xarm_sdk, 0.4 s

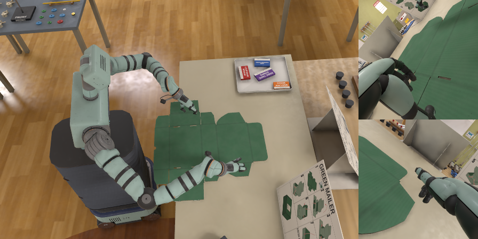R 661 -344 62, 11 23 -97, 99 -8 10, 0, tips 54 81 67, 20 68 88, 4 70 93. L 518 38 54, 12 -10 -99, -78 61 -16, 33, tips 13 -7 96, 13 -68 91, 5 -36 62. Base. Camera 463 -1076 1519, 0 59 -80, 98 -14 -11
right.set_servo_cartesian([661.5, -343.7, 61.8, 174.2, -13.7, 86.7])
right.set_gripper_position(0)
right.move_thumb(54.2, 80.7, 67.3)
right.move_index(19.7, 67.6, 87.9)
right.move_middle(4.2, 70.4, 92.9)
left.set_servo_cartesian([517.6, 38.2, 53.8, -171.0, -0.5, -128.1])
left.set_gripper_position(348)
left.move_thumb(13.3, -6.5, 96.1)
left.move_index(13.0, -67.7, 91.5)
left.move_middle(4.9, -36.4, 62.1)
base.move(0.0, 0.0, 0.0)

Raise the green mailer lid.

right.set_servo_cartesian([706.7, -333.5, 60.3, 174.5, -20.9, 88.7])
right.move_index(19.7, 67.7, 87.8)
right.move_middle(4.2, 70.3, 92.9)
left.set_servo_cartesian([456.8, 19.5, 47.7, -170.2, -0.9, -144.8])
left.set_gripper_position(289)
left.move_thumb(13.0, -10.5, 92.9)
left.move_index(13.0, -64.2, 91.3)
left.move_middle(5.2, -36.6, 62.9)
base.move(-0.1, 0.0, 0.0)
